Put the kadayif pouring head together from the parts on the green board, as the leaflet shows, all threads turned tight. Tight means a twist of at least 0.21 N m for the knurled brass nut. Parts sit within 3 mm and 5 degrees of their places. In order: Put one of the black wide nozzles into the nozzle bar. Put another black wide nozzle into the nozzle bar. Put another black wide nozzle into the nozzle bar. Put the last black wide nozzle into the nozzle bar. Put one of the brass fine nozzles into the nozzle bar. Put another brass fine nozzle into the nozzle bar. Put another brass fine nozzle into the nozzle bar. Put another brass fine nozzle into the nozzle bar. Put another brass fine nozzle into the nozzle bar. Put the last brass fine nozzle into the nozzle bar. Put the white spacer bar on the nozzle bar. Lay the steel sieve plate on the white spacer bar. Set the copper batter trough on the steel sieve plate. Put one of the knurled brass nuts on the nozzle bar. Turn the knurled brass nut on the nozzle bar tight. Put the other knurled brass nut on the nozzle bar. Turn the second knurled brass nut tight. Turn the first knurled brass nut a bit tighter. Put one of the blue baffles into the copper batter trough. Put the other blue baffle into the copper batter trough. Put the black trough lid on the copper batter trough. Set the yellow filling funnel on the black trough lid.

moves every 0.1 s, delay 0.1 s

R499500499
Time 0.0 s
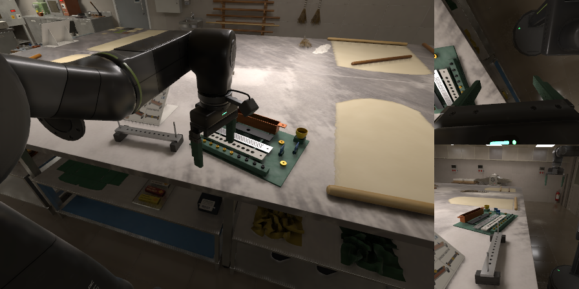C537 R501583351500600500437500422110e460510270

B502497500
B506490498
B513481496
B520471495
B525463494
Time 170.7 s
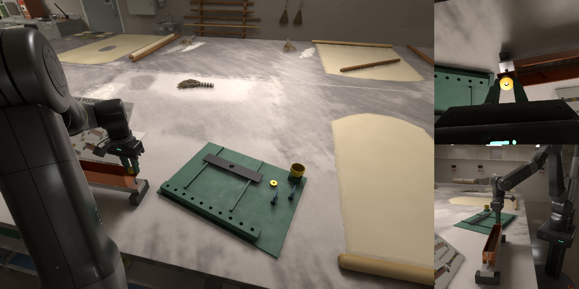C537 R426634387500600501408500538026e439522312

R499500496499552501500
R499500496500552501500
R498500496500552500500
R498500497500553501500
R498500497500553501500
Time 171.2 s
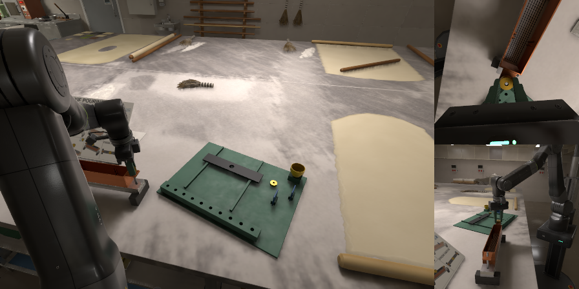C537 R427634386501600500481500598026e439522312

R498500497500552501500
R498500498500552501500
R498500498500549501511
R498500498500531501500
hold
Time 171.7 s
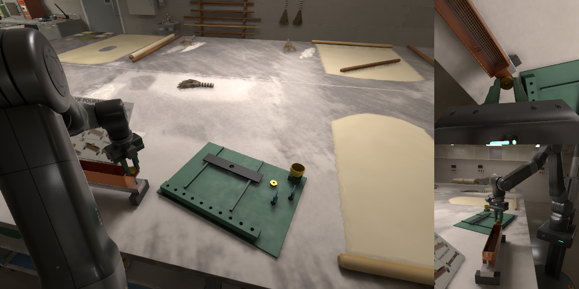C537 R427634386500600500570500572026e439522312

hold
hold
hold
R500499499500496500500
R500499499500478500500
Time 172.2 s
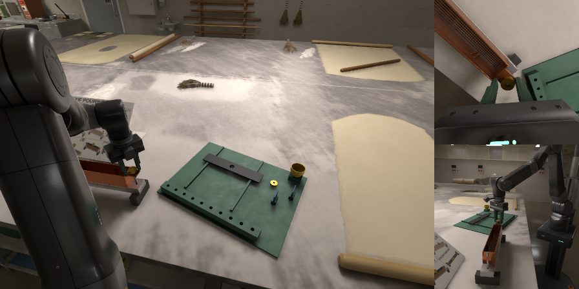C537 R426634386500600500576500565037e440522312

R500499499500459500500
R501499499500450500500
R501499499500448500500
R500499499500448500500
R500499498500448500500
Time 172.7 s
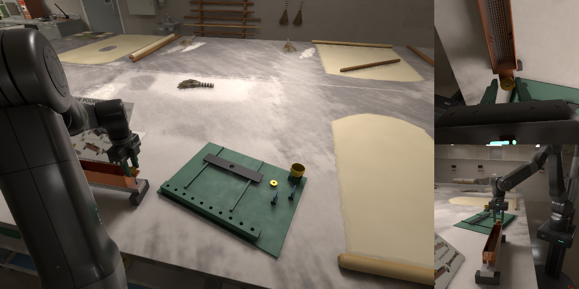C537 R426634386500600500516500599037e439522312

R500499498500447500500
R500499499500447500500
R500500499500448500500
R500500499500448500500
R500499499500448500500
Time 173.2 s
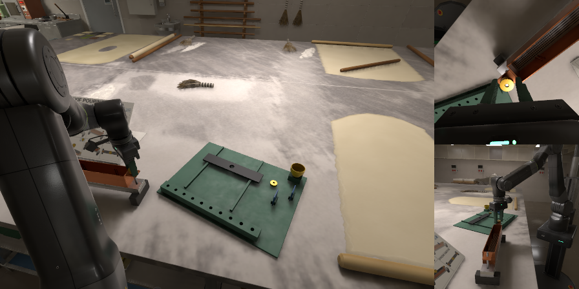C537 R426634386501600500427501568037e439522312

R500499499500448500500
R501499499500447500500
R501499499500447500500
R500499499500448500500
R500499498500448500500
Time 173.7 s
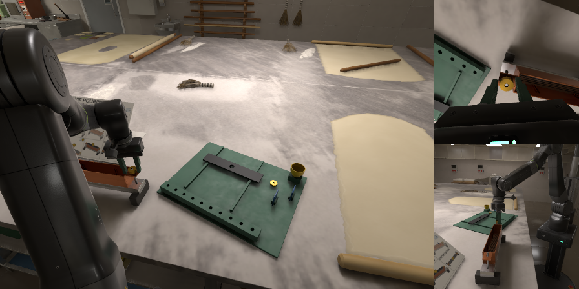C537 R426634386500600500403500476037e439522312

R500499498500448500500
R500499499500448500500
R500499499500448500500
R500500499500448500500
R500500499500447500500
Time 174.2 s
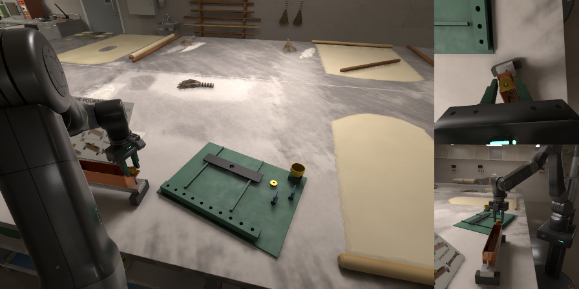C537 R426634386500600500465500406037e440522312

R500499499500447500500
R500499498500448500500
R500499498500448500500
R500499499500448500500
R501499499500448500500
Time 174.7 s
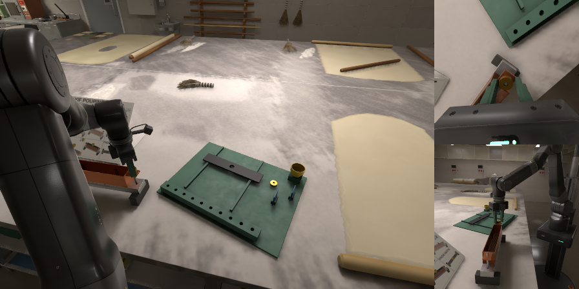C537 R426634386500600500559500419037e439522312

R501499499500448500500
R500499499500451501500
R500499499501469501500
R500500499501489500500
R500499498
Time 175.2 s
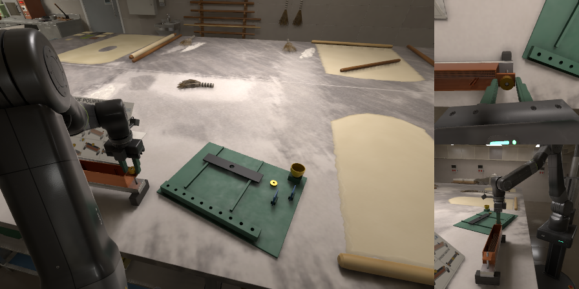C537 R426634386500600500600500490037e440522312

R500499498500500500464
hold
hold
hold
hold
hold
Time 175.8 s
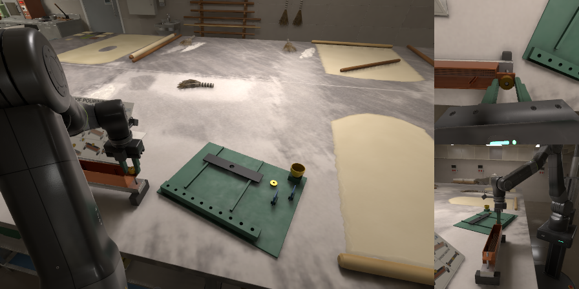C537 R426634386500600500600500492026e440522312

hold
hold
R500499499500522500500
R500499499500544500500
R500499499500552500500
R500499499500552500500
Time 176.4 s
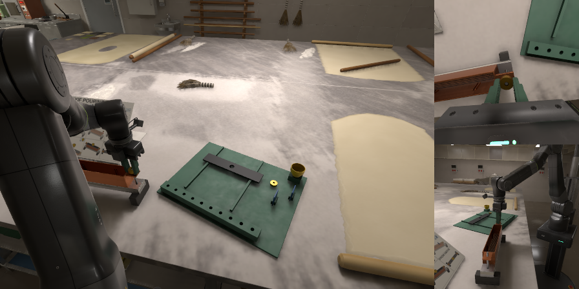C537 R426634386500600500592500461026e440522312

R501499499500552500500
R501499499500552500500
R501500498500553500500
R501500498500553500500
R501500498500552500500
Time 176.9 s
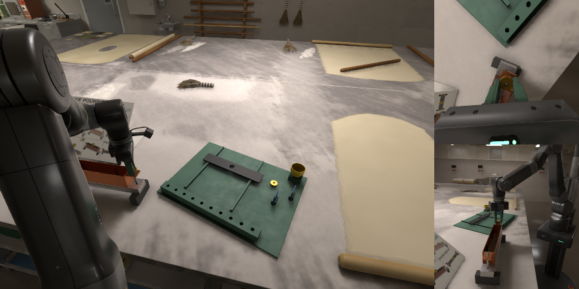C537 R426634386500600500519500402026e440522312

R501500497500552500500
R501500497500553500500
R501500497500553500500
R501500496500552500500
R501500496500552500500
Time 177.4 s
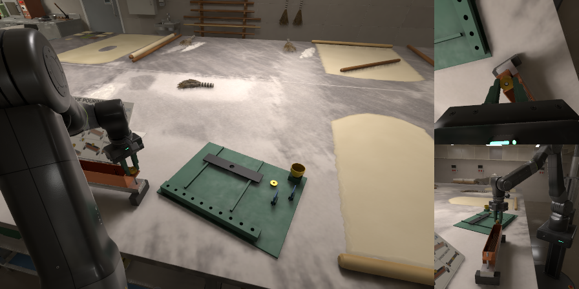C537 R426634387500600500429500430026e439522312

R501500496500552500500
R501500496499553500500
R500500495499553500500
R500500495499552500500
R499500495499552500500
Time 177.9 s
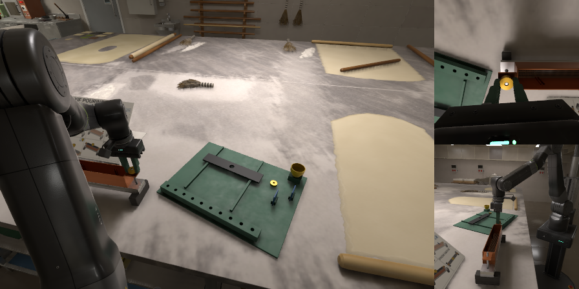C537 R426635387500600501402500520026e439522312

R499500495499552501500
R499500496500552501500
R499500496500553501500
R498500496500553501500
R498500497500552501500
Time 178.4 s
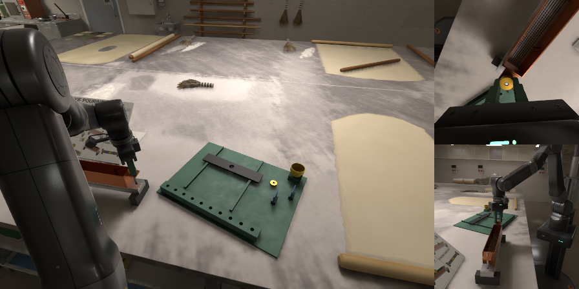C537 R427635387501600500462500593026e439522312

R498500497500552501500
R498500497500552501500
R498500498500552501500
R498500498500549501511
R498500498500531501500
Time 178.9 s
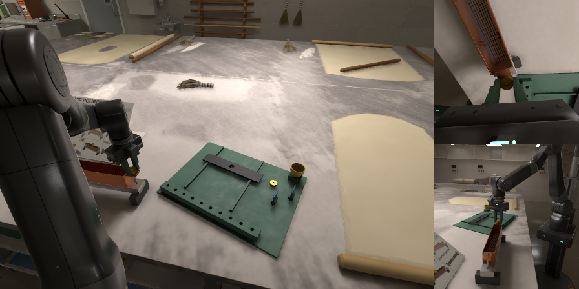C537 R427635386501600500556500583026e439522312

R498500498500511501500
hold
R499499499500496500500
R500499499500478500500
R500499499500459500500
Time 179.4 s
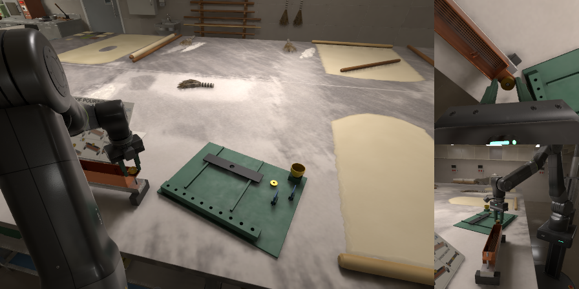C537 R426635386500600499575500566037e439522312

R501499499500449500500
R500499499500448501500
R500499499500448501500
R500499499500448500500
R501499498501447500500
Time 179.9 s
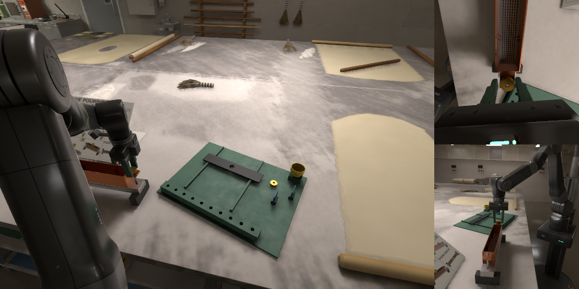C537 R426635386500600499497501600037e439522312

R500500498500447500500
R500499499500448500500
R500499499500448500500
R501499499500448500500
R500499499500448500500
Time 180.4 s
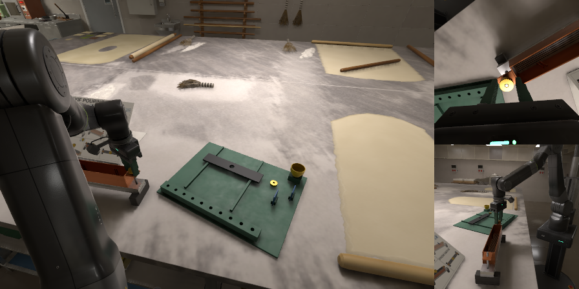C537 R426635386500600500415500552037e439522312

R500499499500448500500
R500500499500447500500
R500500499500447500500
R500499499500451500500
R500499498500470500500
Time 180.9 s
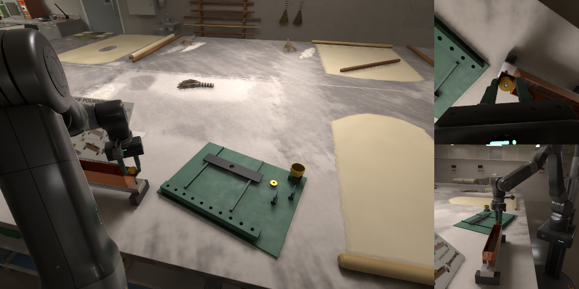C537 R426635386500600500409500458037e439522312

R500499498500489500500
hold
R501499499501500500464
hold
R500499499500501500500
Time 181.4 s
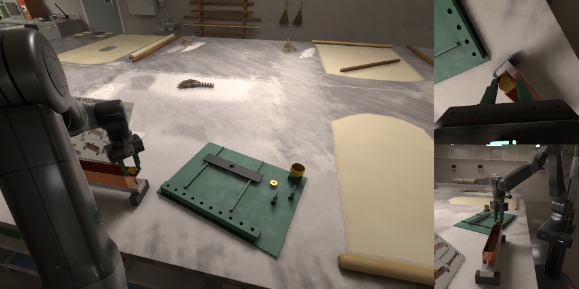C537 R426635386500600500424500435037e439522312

hold
hold
hold
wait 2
R499499498500520500500
R499500498500540500500
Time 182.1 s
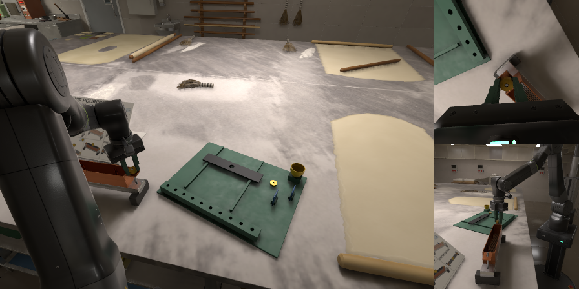C537 R426635386500600500424500436026e439522312

R499500498500548500500
R499500498500549500500
R499500498500550500500
R500500498500550500500
R500500498500550500500
